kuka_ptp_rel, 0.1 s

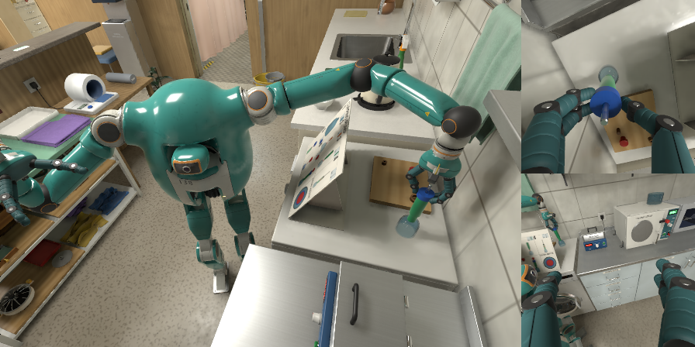R joints 28 54 47 131 -69 93 -87, 329 -280 372, 54 76 -37, 80 -60 -6, 126, tips 0 -75 146, 12 74 147, -12 74 147. L joints 63 105 -60 73 -74 87 -153, 367 644 186, 2 2 -100, -76 -65 -2, 30, tips 0 22 144, 12 -25 146, -12 -24 146. Torso joints 481. Base. Camera 791 148 777, -71 6 -70, 15 99 -7

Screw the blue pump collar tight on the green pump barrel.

L: PTP_REL {A1 -0.26, A2 -0.05, A3 0.22, A4 -0.10, A5 -0.02, A6 -0.05, A7 -4.78}
L: GRIP(15.3)
